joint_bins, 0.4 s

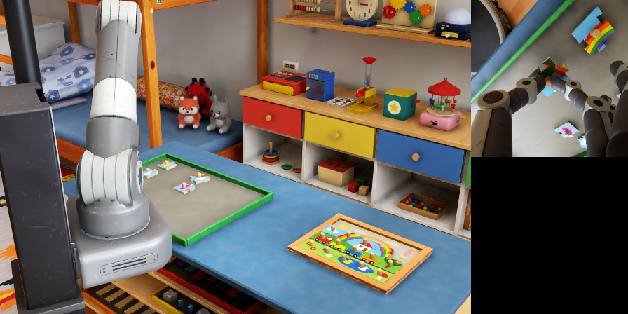R joints -66 40 13 98 -25 50 3, 198 567 76, 0 0 -100, 35 94 0, 6, tips 0 -18 175, 30 95 176, 0 12 177, -30 94 176. Torso joints 740. Base. Camera -130 -1078 845, 37 84 -39, 91 -40 -2

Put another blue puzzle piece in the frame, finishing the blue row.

153 111 130 154 132 117 110 0 128 128 128 128 128 128 128 128 128 128 128 128 128 128 128 128
